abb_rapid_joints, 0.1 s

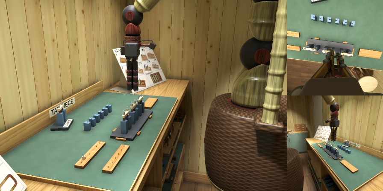R joints -14 -1 33 103 1 46 -6, 493 122 176, 0 1 -100, 34 -94 -1, 7. Torso joints 267. Camera 16 1031 444, 41 -87 -29, -90 -43 0
MoveAbsJ [-14.3,-1.4,32.5,102.7,0.7,45.6,-6.2], vmax, fine, tool0;
g_MoveTo 7.0;
Set_torso [266.8];

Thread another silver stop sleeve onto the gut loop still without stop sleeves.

MoveAbsJ [-10.6,-1.6,33.1,103.5,0.0,44.5,-3.0], vmax, fine, tool0;
g_MoveTo 0.4;
